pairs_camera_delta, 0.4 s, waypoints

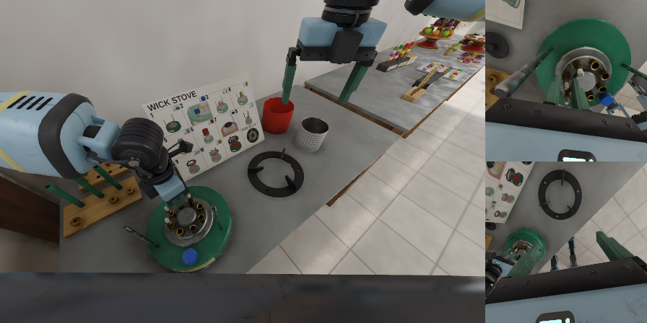R 149 -133 333, 0 64 77, 100 0 0, 110. L -181 103 444, -1 64 76, 70 55 -46, 20. Base. Camera 544, 0 -64 -77

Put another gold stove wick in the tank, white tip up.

R: position x=+0 y=+0 z=+0 | L: position x=-1 y=-2 z=-3 grip=-1 | base forward=+0 left=+0 turn_left=+0.0
